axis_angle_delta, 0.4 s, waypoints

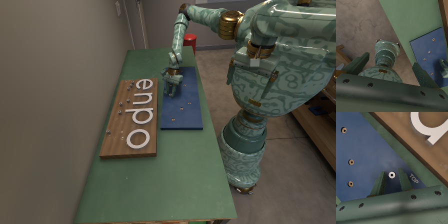R 285 -434 48, 38 7 -92, 17 -99 -1, 32. L 348 -17 333, 0 0 -100, 0 -100 0, 110. Base. Camera 842 97 698, -48 -49 -73, -66 75 -6

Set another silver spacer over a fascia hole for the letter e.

right position: 1.3 -2.5 4.1; rotation: 0.13 -0.99 -0.05 0.4; gripper: 3.5
left position: 0.0 0.0 0.0
base: 0.0 0.0 0.0
